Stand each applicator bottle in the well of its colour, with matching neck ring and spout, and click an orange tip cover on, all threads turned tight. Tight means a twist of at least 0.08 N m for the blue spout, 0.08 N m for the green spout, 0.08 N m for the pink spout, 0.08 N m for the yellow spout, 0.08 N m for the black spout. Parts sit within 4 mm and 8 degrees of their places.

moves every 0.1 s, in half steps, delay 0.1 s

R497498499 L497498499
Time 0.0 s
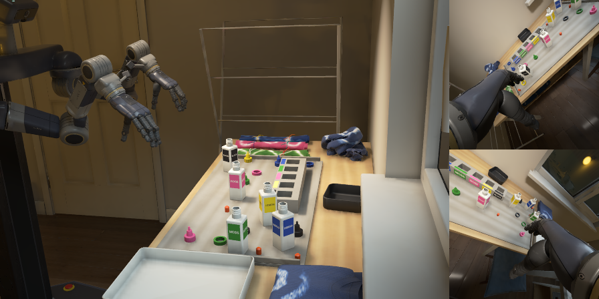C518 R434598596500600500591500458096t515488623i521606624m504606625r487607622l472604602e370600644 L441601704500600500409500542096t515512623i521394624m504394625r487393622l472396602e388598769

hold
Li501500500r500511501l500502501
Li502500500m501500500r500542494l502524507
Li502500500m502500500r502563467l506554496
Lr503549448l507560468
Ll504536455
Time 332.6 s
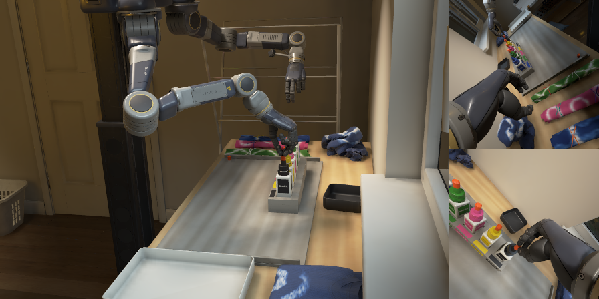C518 R538614601500600500600500504000t515539624i524553625m506552625r490540566l479539560e442571563 L561606737500600500522500598037t515479624i524427625m506427625r490460566l479461559e498550784

R496524500t501505498i499499499m500498499r500500499l500500499
R495528498501500502500t501507497i499498498m499497498r500500497l501500498
R495526498l501500497
Rt502506498i499498499r500500497
Rr500500497l500501498
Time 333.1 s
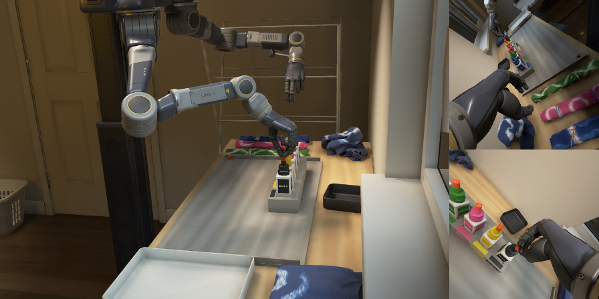C518 R538615601502600500600498504000t514540624i524553625m506550624r490540564l479539558e441572564 L561606738501600500522500598037t515479624i524427625m506427625r490460566l479461559e498550784

hold
hold
Rr500501499l500501499 Le503482505
Le507464510
Le505460511
Le506464508
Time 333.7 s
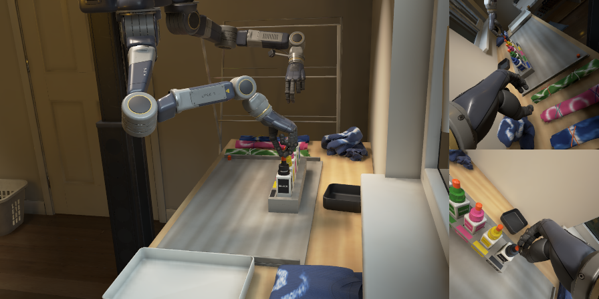C518 R538615601502600500600498504000t513540624i523553624m506550624r490541560l479541555e441572564 L561606738500600500522500597037t515479624i524427625m506427625r490460566l479461559e499546785

hold
hold
R496508497t502505499 L485508492500508500500t500498500i500502500m500501500
R497494499t501502500i500499500m500499500 L466520486500520500500t500496500
R496480497t500499500i500500499m500501500 L440534479500534500500t501486498i499507499m500506499r500500498l500500499
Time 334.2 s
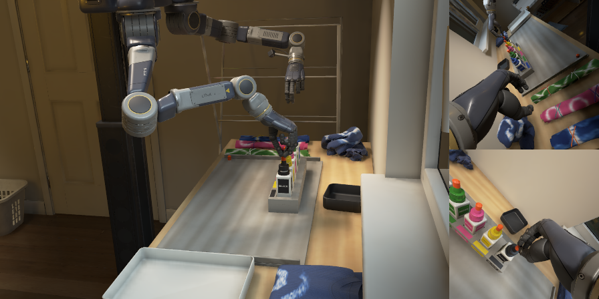C518 R538615601501600500600499504000t514540624i523553625m506550624r490541560l479541555e441572564 L560607737501600500524500597036t515479624i524427625m506428625r490460566l479461559e499542786

R491466491t500498500i500502500m500502500 L419544474500544500500t500498500i499502500m500501500r500499500l500500501e487518502
R476460467t500493500i500507501m500509500r500500501l500499501e478474480 L409550472500550500500t500490498i499507499m500505499r500500499l500500499e491516500
R462464443t500485500i500515501m500516500r500500502l500500502e454468476 L405554472500552500500t499504501i500500501m500500501r500500501l500500501e495520496
R453476425t501487501m500515501r500499504l500500502 L406556470500552500500i501499500e498524492
R451488422t501492500r500499504l500500502 L408556469501552502500m500499501e503524487
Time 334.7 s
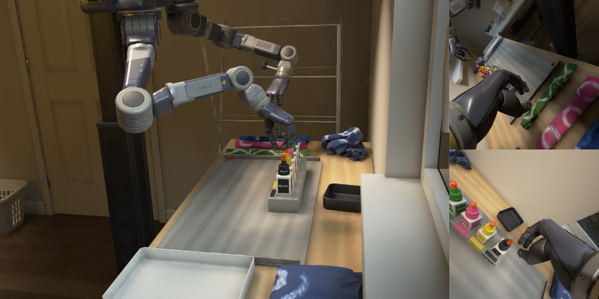C518 R534607594500600500600500504012t514533624i523561625m506559624r490541561l478540556e436567560 L539620730501600500562500579020t516469623i523434625m506433624r490460565l478461559e496547786

R460498435t501497500i500503500r500500502 L408556469501552502500i500499500e506524486
R475502456m501502500r500500502l500500501 L408558470500552500500e510524484
R487502480l500500501 L411558471500552500500e514524479
Rl501499502 L411558471501552502500e519526475
L412556473500550500500e520528469
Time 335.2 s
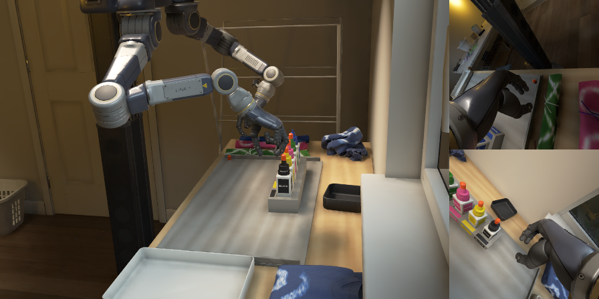C518 R525606579500600500600500504030t515524624i523569625m506569625r490540566l478540558e423563559 L514636722500600500592500539027t515474625i524432625m506431625r490460566l478461560e497554783

L420552476500546500500e520528469
R498498501 L444544484500532500500e517524471
L469534491500516500500
L487518496500506500500
L496506500
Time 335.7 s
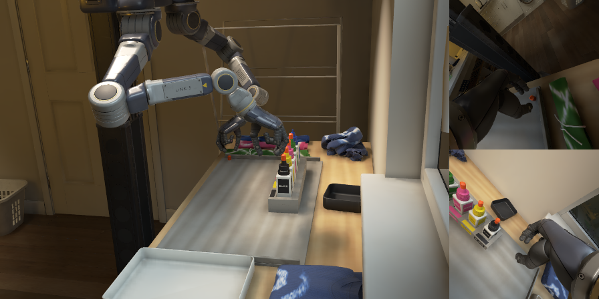C518 R525606579500600500600500504030t515524624i523569625m507570625r490540566l479539560e423563559 L497648716500600500600499506027t515474625i523432625m506431625r490460566l478461560e501560775

hold
hold
hold
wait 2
R499500503
hold
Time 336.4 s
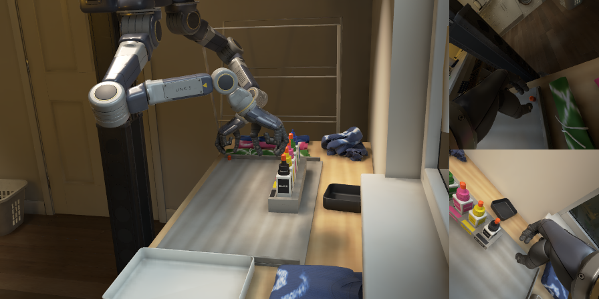C518 R525606579500600500600500504030t515524624i523569625m507570625r490540566l479539560e423563559 L497650716500600500600500504027t515474625i523432625m506431625r490460566l478461560e501561775

hold
hold
L497514504t500494500i500505500m500505500
L496526505498500501500
L496528505t500494500i500506500m500505500
L496522502t500495500i500506500m500505500
